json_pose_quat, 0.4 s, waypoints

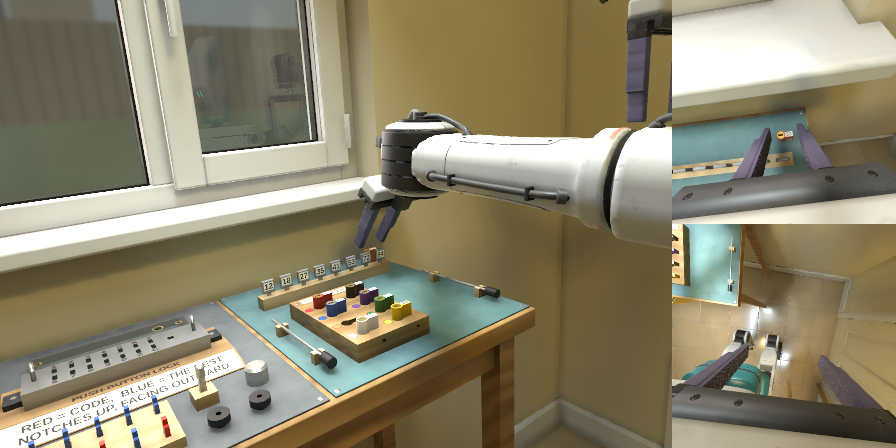R 304 -205 1145, 0 0 -100, 0 -100 0, 128. L 735 57 920, 59 1 -81, 1 -100 0, 48. Base. Camera -37 627 1174, 83 -52 -22, -55 -83 -9
{"right": {"position": [0.304, -0.205, 1.145], "rotation": [0.000, -1.000, 0.000, 0.000], "gripper": 0.128}, "left": {"position": [0.735, 0.057, 0.920], "rotation": [0.002, -0.951, -0.006, -0.311], "gripper": 0.048}, "base": [0.000, 0.000, 0.000]}

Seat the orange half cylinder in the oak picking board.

{"right": {"position": [0.303, -0.205, 1.145]}, "left": {"position": [0.737, 0.059, 0.893], "rotation": [-0.003, -0.950, 0.009, -0.311]}}
